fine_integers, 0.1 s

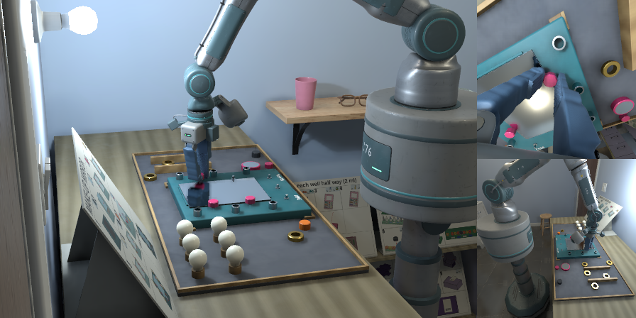R 570 -152 54, -3 -4 -100, -70 -71 5, 22. Base. Camera 948 1399 663, -28 -90 -34, -96 29 1
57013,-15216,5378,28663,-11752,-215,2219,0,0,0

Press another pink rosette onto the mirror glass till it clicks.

56935,-15241,4568,28714,-11773,-163,1434,0,3,2
